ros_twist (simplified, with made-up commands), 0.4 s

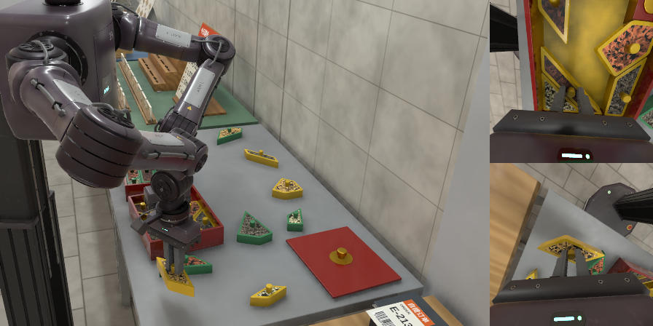R 302 -216 114, 0 0 -100, -82 57 0, 14. L 253 26 51, 0 -1 -100, 91 42 0, 22. Base. Camera 425 -1081 795, 2 90 -44, 100 0 4

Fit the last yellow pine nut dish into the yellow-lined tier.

right_twist: {linear: {x: -0.001, y: 0.013, z: 0.005}, angular: {x: 0.00, y: 0.00, z: 0.00}}
right_gripper: {position: 0.000}
left_twist: {linear: {x: 0.015, y: 0.013, z: 0.093}, angular: {x: 0.00, y: 0.00, z: -0.02}}
left_gripper: {position: 0.036}
cmd_vel: {linear: {x: 0.000, y: 0.000}, angular: {z: 0.000}}
